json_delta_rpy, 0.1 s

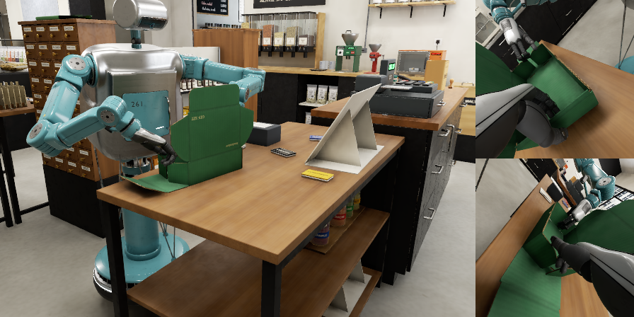R 524 -164 49, 20 2 -98, 15 99 5, 0, tips 65 95 79, 23 70 100, 5 72 105. L 502 119 43, -5 25 -97, -18 95 25, 30, tips 15 -25 124, 21 -68 125, 4 -71 125. Base. Camera 1520 -668 425, -73 61 -30, 64 77 0

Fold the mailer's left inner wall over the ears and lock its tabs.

{"left": {"grip": 0.28}}
